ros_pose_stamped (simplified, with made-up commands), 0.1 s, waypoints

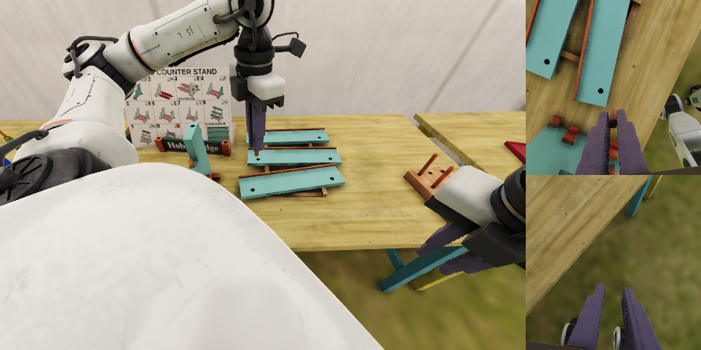R 415 -21 214, 21 -1 -98, -7 -100 0, 23. L 342 369 248, 0 2 -100, -12 -99 -2, 10. Base. Head 52 46. Camera 121 62 528, 43 55 -72, 78 -62 0
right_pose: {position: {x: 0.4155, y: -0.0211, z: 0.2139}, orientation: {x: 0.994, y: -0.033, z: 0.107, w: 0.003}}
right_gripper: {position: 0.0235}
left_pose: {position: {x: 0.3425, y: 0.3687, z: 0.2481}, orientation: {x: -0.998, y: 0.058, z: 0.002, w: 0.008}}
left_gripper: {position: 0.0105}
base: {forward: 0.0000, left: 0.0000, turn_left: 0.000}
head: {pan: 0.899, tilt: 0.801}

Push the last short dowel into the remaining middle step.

right_pose: {position: {x: 0.4146, y: -0.0192, z: 0.2144}, orientation: {x: 0.993, y: -0.033, z: 0.110, w: 0.004}}
left_pose: {position: {x: 0.3419, y: 0.3692, z: 0.2481}, orientation: {x: -0.998, y: 0.058, z: -0.001, w: 0.005}}
left_gripper: {position: 0.0005}
base: {forward: -0.0015, left: 0.0000, turn_left: 0.163}
head: {pan: 0.897, tilt: 0.801}
